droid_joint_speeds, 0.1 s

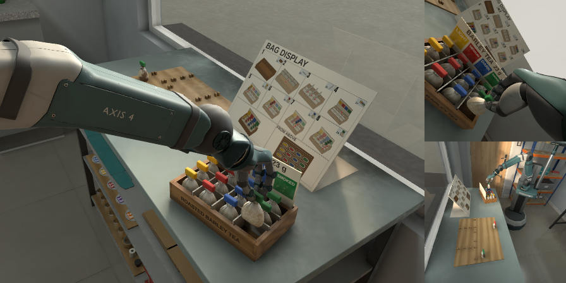R joints 58 12 108 17 -15, 366 -471 152, -8 -17 -98, 70 -71 7, 7, tips 15 35 124, 21 57 125, 4 57 125. Torso joints 473. Base. Camera -158 -341 642, 82 -6 -57, -4 -100 5

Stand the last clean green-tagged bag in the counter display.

[-0.01, 0.10, 0.15, -0.28, -0.15, 1.00, 0.000, 0.000, 0.000, 0.000, 0.000, 0.000, 0.000, 0.000, 0.000, 0.000, 0.000, 0.000, 0.00]
